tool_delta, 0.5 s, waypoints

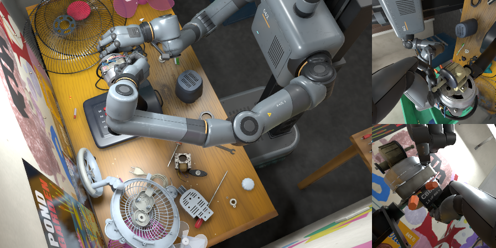R -222 990 638, -82 54 -20, -46 -82 -34, 0, tips 15 43 122, 24 49 124, 6 48 121, -14 43 56. L -146 944 576, -55 45 70, -83 -21 -52, 0, tips 18 -35 107, 25 -53 109, 6 -44 75, -13 -40 67. Base. Camera 1384, 3 93 38, 100 -4 0

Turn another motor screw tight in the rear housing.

R501500498500500499501t505527487i498476487m500492495r500499500 L501497500477495544500t502484492i499514490m500500495r500500495 B500500500
